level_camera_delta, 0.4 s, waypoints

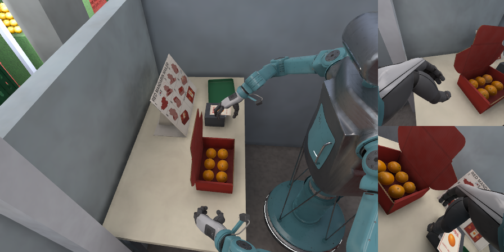R 106 808 780, -14 99 -2, -98 -14 -12, 64, tips 15 7 124, 21 86 125, 4 86 125. L 1 787 303, 17 70 69, 97 0 -24, 31, tips 15 -24 124, 21 -70 125, 5 -70 125. Base. Camera 952, -7 74 67, 100 10 0

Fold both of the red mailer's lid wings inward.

R486498506488506500497t500502500i500497500m500497500 L485500508504494499499t500500500i500500500m500499500 B500501500
